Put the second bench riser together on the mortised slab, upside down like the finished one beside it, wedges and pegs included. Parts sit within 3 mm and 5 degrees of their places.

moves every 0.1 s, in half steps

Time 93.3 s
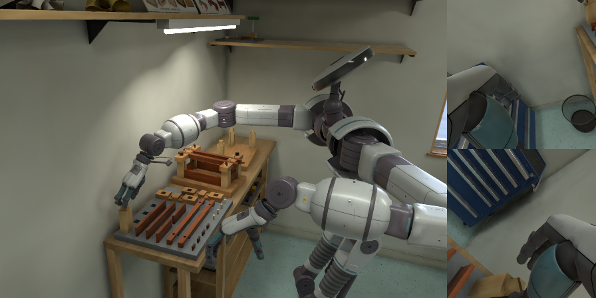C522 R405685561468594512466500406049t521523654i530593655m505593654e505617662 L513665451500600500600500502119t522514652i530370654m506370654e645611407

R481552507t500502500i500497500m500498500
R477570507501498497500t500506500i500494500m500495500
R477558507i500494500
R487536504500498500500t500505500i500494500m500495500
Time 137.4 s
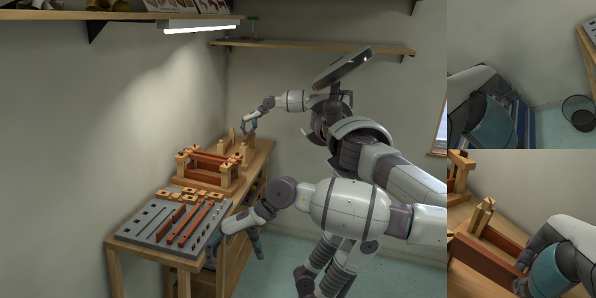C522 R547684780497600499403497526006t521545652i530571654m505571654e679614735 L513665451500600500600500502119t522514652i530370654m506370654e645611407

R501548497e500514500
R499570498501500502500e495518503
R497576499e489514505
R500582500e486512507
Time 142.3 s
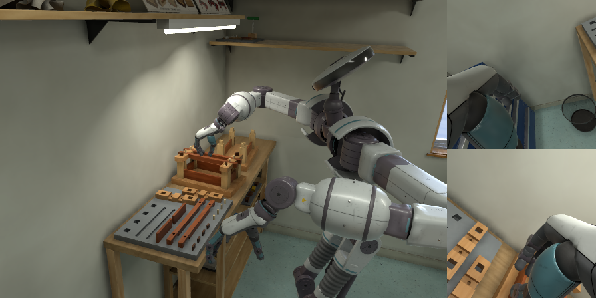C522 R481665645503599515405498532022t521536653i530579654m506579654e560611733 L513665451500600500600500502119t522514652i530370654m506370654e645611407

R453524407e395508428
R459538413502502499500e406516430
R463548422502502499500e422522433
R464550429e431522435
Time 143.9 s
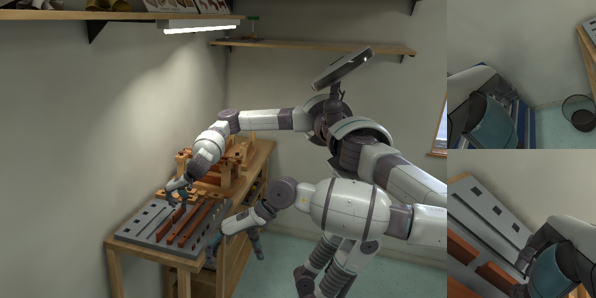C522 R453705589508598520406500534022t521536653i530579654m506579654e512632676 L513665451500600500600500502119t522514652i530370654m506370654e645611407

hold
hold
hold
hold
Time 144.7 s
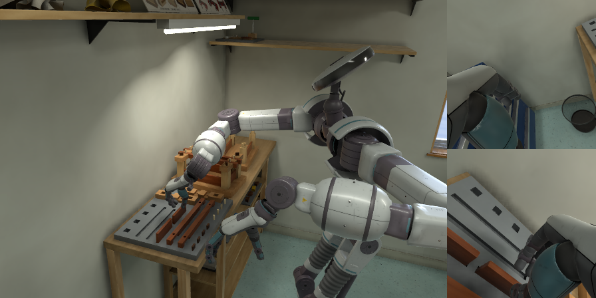C522 R453705589507598520406499534022t521536653i530579654m506579654e512632677 L513665451500600500600500502119t522514652i530370654m506370654e645611407

hold
hold
R499516503e501500502
R501532506m500499500
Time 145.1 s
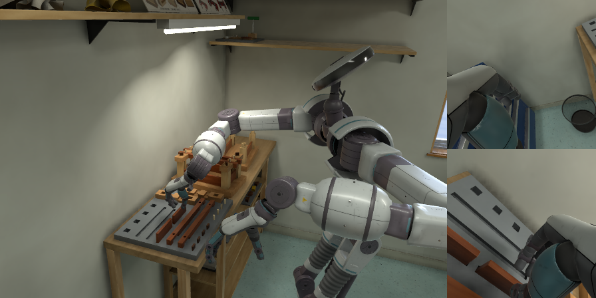C522 R453707590507598520406499534022t521536653i530579654m506579654e512632677 L513665451500600500600500502119t522514652i530370654m506370654e645611407

R502540508t500504500i500497500m500496500
R502538508
R500524504i500496500m500495500
R501512502t500503500i500496500m500495500
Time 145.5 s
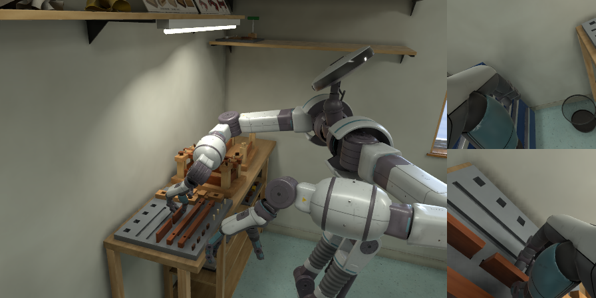C522 R453714591507598520406500534014t521540653i530575654m506574654e513636677 L513665451500600500600500502119t522514652i530370654m506370654e645611407

Ri500496500m500495500
Rt500503500i500496500
Rt500499500i500501500m500500499
R500502500t501511497i500495498m500497498
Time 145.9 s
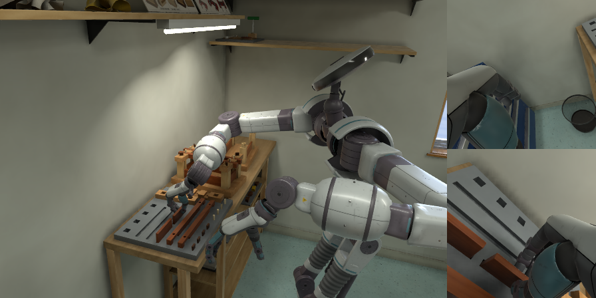C522 R454714591507598520406499534011t521541653i530572654m506572654e513636677 L513665451500600500600500502119t522514652i530370654m506370654e645611407

Rt503522492i499487495m500493497
Rt504530488i499482492m500490495
Rt503527489
R500496500t503527489i500482492m501489495
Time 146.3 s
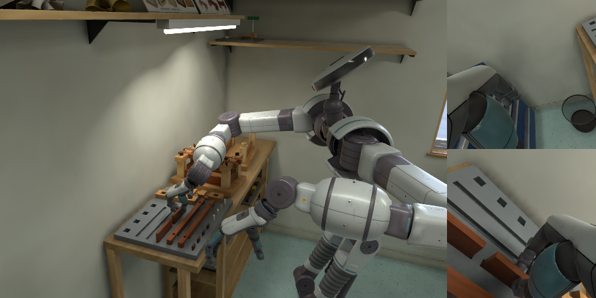C522 R453714591507598520406500534006t521544652i529571653m505571654e513636677 L513665451500600500600500502119t522514652i530370654m506370654e645611407

R500484500i500482493
R500470500
R502464499e497476504
R502466499500500500500
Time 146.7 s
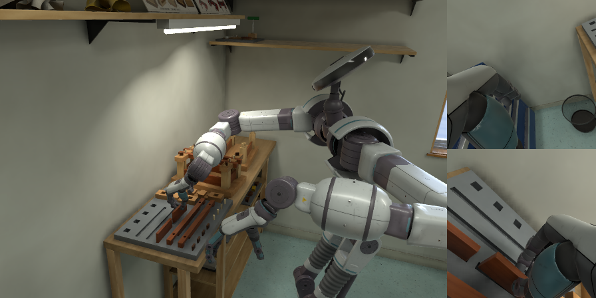C522 R454708591507598520406499534006t521544652i529571654m506570654e513633678 L513665451500600500600500502119t522514652i530370654m506370654e645611407

R500476500
hold
hold
hold
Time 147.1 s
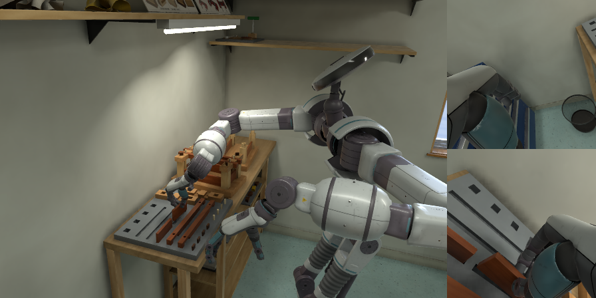C522 R454706591507598520406499534006t521544652i529570654m506570654e513632678 L513665451500600500600500502119t522514652i530370654m506370654e645611407

R512470530499490498500
R526440563501480497500
R533420584501474497500e550444605
R536422585500474496500e556444602
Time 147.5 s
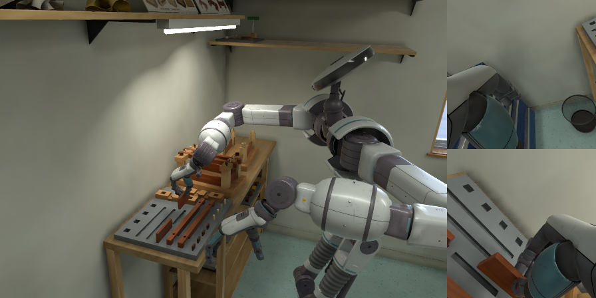C522 R458697601505598521403500523006t521544652i529570654m506570654e519625691 L513665450500600500600500502119t522514652i530370654m506370654e645611407

R535424583500476496500e563448599
R534426579499476494500e568454596
R532424580500476496500e575454593
R535428583500474496500e583460589
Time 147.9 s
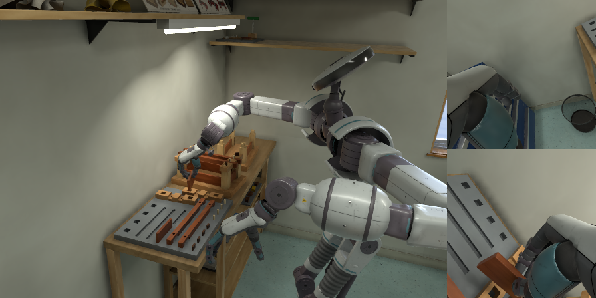C522 R465682617504597522400503505006t521544652i529570654m506570654e532615711 L513665451500600500600500502119t522514652i530370654m506370654e645611407

R538434588500474496500e593466588
R540448594501472493500e601476587
R541464600501470493500e611484584
R541480604501468493500e620492580
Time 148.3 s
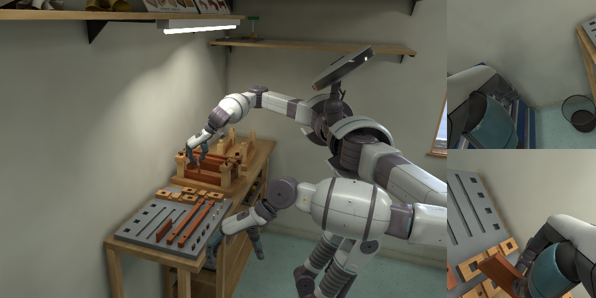C522 R474670639503597524402507482006t521544652i529570654m506570654e553610729 L513665451500600500600500502119t522514652i530370654m506370654e645611407

R544492605502468495500e626498573
R544496605502468495500e625500562
R546502606502468495500
R545502607502468495500
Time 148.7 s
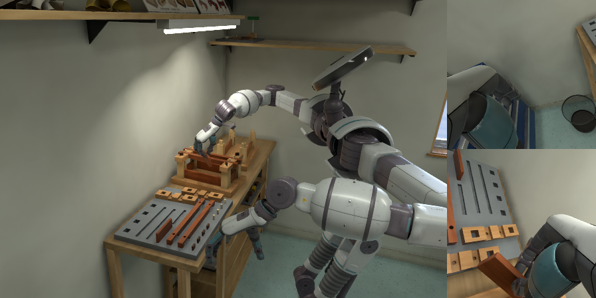C522 R483670661500597526409511460006t521544652i529570654m506570654e579610743 L513665451500600500600500502119t522514652i530370654m506370654e645611407

R545500607502470495500
R544500605502470495500
R544500605503468496500
R544500605503468496500
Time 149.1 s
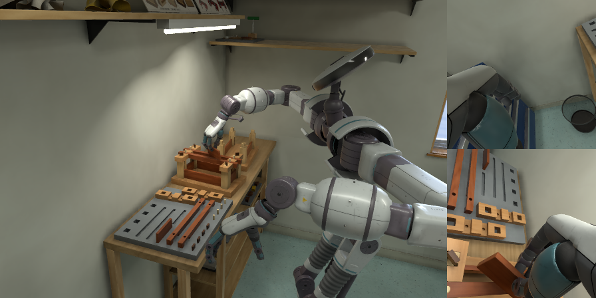C522 R492670682497596527421514441006t521544652i529570654m506570654e603611749 L513665451500600500600500502119t522514652i530370654m506370654e645611407

R544500605505468496500
R544500605505470496500
R542500606505470496500e577508503
R544500605505468496500e569510500
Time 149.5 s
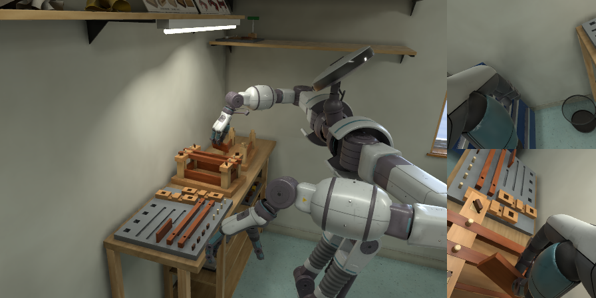C522 R501670704493596528436517425006t521544652i529570654m506570654e622612750 L513665451500600500600500502119t522514652i530370654m506370654e645611407

R544502605505468497500
R544496605505468497500
R546504606505468497500
R544500605505468497500t502527489m501491496
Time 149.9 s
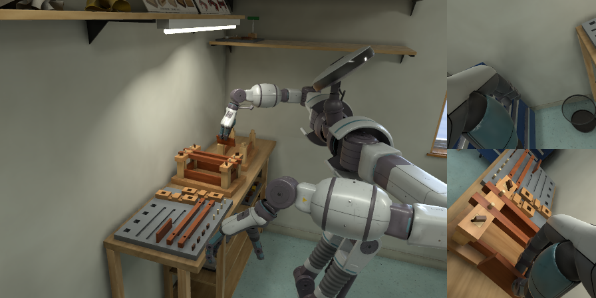C522 R510670726487595528455520413006t521544652i529570654m506570654e634613749 L513665451500600500600500502119t522514652i530370654m506370654e645611407

R544500605505470497500e531508496
R542502602507470497500e521510497
R536510589505474497500
R529522566505480496500
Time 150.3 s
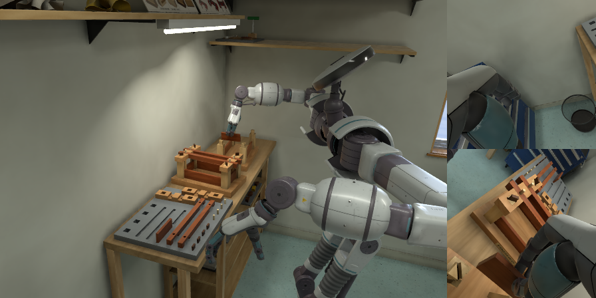C522 R518672745482594527474522406006t521544652i529570654m507570654e640614749 L513665451500600500600500502119t522514652i530370654m506370654e645611407

R515516535504490498500
R503512512
hold
R499502498502500499500
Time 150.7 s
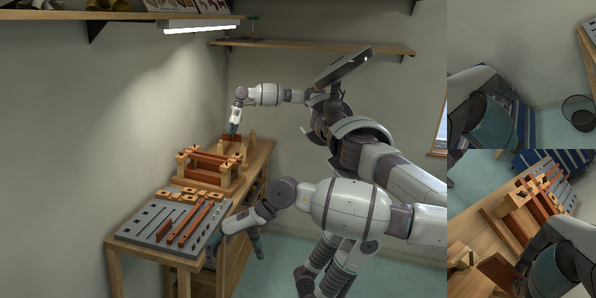C522 R519674748482594528476524406006t521544652i529570654m507570654e641614748 L513665451500600500600500502119t522514652i530370654m506370654e645611407

hold
hold
R503500501499500503500
R503502501497502504500
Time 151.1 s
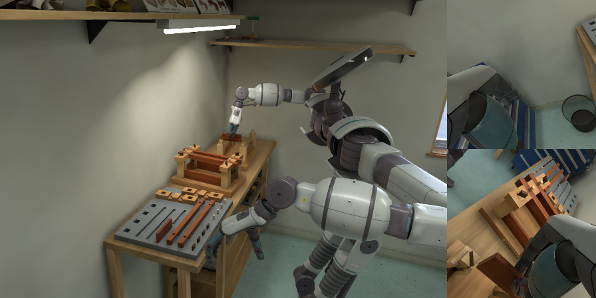C522 R520674748481594528476523406006t521544652i529570654m507570654e641614748 L513665451500600500600500502119t522514652i530370654m506370654e645611407

R503510501497502504500
R503518501
R503530501
R500534500
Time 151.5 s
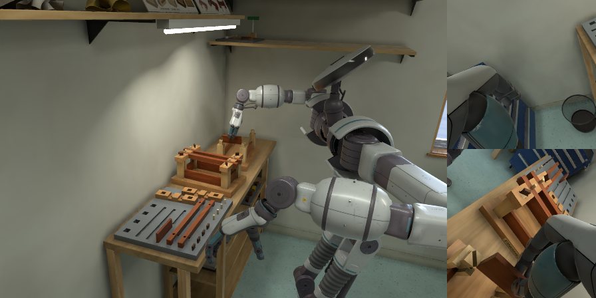C522 R520678748480594527475522406006t521544652i529570654m507570654e643614748 L513665451500600500600500502119t522514652i530370654m506370654e645611407

R500528500
R499516498
R500508496
R499504494496500502500
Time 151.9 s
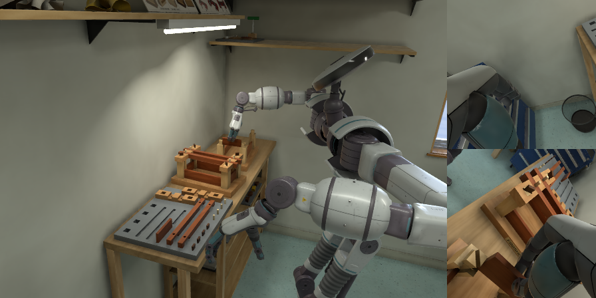C522 R520682748480594527475522406006t521544652i529570654m507570654e642614748 L513665451500600500600500502119t522514652i530370654m506370654e645611407

R500504504485500505500
R504502518471500509500
R508506527465500510500e504518498
R508508527465500510500
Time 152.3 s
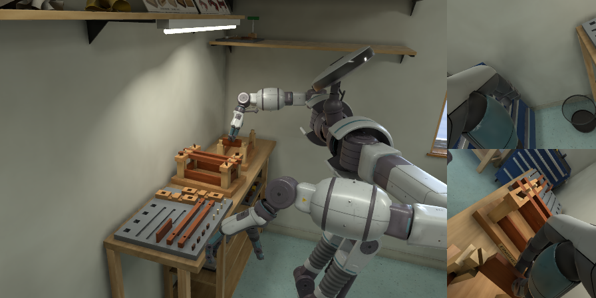C522 R520682750475596511474505403006t521544652i529570654m507570654e644615748 L513665451500600500600500502119t522514652i530370654m506370654e645611407

R505506515477500509500
R501498506
R500500500500500500500
hold
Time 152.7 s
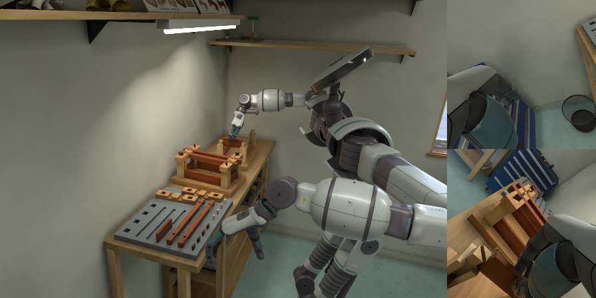C522 R521683751472596501475494403006t521544652i529570654m507570654e644617748 L513665451500600500600500502119t522514652i530370654m506370654e645612407

R500504500
R500524500499500503500
R501548502496502506500
R501570502
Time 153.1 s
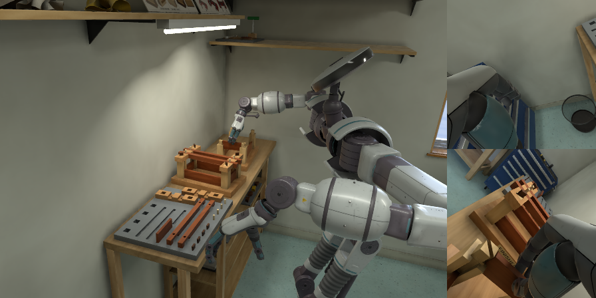C522 R521689752470595500474492404006t521544652i529570654m507570654e644617748 L513665451500600500600500502119t522514652i530370654m506370654e645612407

R501578502
R500582500
R500578500
R500558500
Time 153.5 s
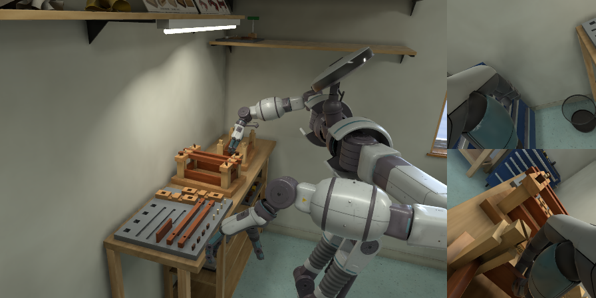C522 R521706751470595500474492404006t521544652i529570654m507570654e640617748 L513665451500600500600500502119t522514652i530370654m506370654e645612407

R500534500t501520493i500487495m500493497
Rt500507498i500495498m500498499
R500500500t500499500i500501500m500501500
R500500500
